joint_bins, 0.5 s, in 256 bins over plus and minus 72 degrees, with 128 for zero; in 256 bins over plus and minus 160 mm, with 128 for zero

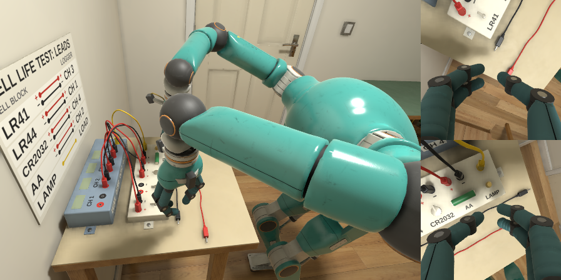R joints 143 48 -99 92 -78 93 0, 548 -103 116, 12 -30 -95, -37 -90 24, 18, tips 0 -19 146, 12 17 147, -12 17 147. L joints 141 77 -99 100 -64 79 -105, 530 200 125, 1 -15 -99, -90 -44 6, 18, tips 0 18 146, 12 -17 147, -12 -17 146. Torso joints 322. Base. Camera 553 550 526, -18 -82 -55, -98 16 8

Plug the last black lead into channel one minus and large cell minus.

125 127 127 126 131 143 82 37 128 128 128 128 128 128 128 128 128 128 128 128 128 128 128 128 36 128 128 128 128 128 128 128 128 128 128 128 128 128
